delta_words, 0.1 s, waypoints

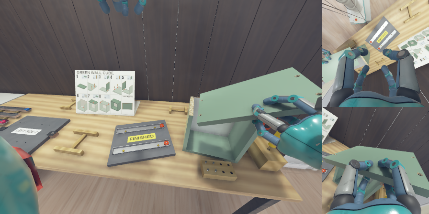R 234 145 201, -2 7 100, 97 23 1, 19, tips 0 -16 122, 17 0 122, 0 17 122, -17 0 122. L -79 -43 297, 0 100 -1, -100 -1 -9, 48, tips 0 31 123, 31 0 123, 0 -30 123, -30 0 123. Base. Head 36 34. Camera 478, 0 57 82, 100 0 0

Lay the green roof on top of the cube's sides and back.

R right 18 down 15 near 7 tipnear 7 tipleft 16 close 15t500523485i467504475m502467475r534503474 L right 0 open 1t500501500i500500500m500499500r499500500 B500500500
